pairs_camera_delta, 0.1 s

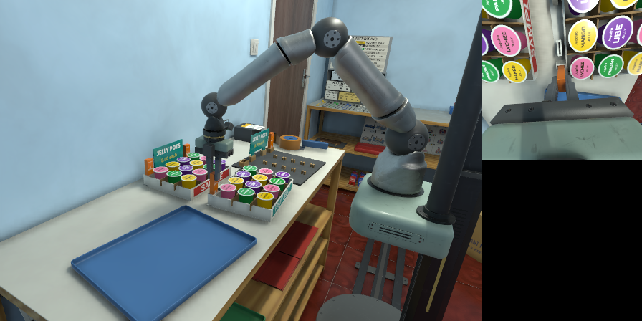R -85 48 992, -3 94 35, 92 17 -37, 14. Base. Camera 1262, 4 -93 -35

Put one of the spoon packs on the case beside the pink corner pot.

position x=+0 y=+5 z=+2 grip=-14 | base forward=+0 left=+0 turn_left=+0.0
